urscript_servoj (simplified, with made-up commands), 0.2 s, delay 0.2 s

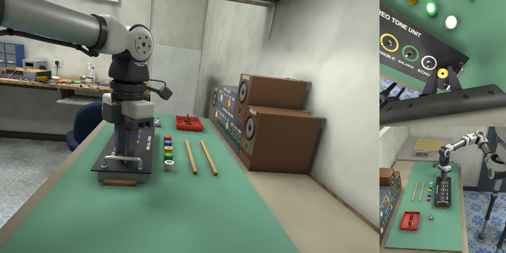R joints 88 109 -83 125 -71 85 3, 594 -149 66, -1 0 -100, 56 -83 0, 24. Torso joints 571. Base. Camera 579 -616 272, 29 92 -27, 95 -27 12
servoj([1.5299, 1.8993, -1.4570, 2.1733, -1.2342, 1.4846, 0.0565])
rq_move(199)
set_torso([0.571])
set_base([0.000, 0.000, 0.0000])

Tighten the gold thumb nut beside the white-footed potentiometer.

servoj([1.5291, 1.8997, -1.4533, 2.1760, -1.2357, 1.4882, 0.9774])
rq_move(255)
set_torso([0.570])
set_base([0.000, 0.000, 0.0002])
